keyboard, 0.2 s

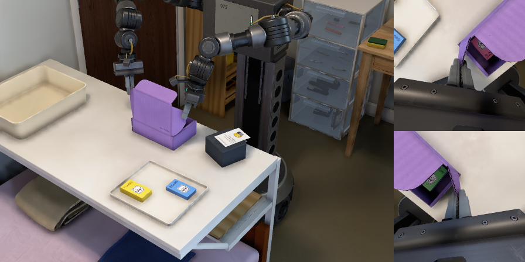R -265 1142 1893, 4 95 -30, -95 -5 -30, 2. L -45 1142 1722, -30 95 -4, 5 5 100, 2. Base. Camera 2124, 0 58 82, 100 0 0

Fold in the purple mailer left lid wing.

R> d10 f2 w3 k1 e10 L> d1 f2 w11 k1 q10 j1
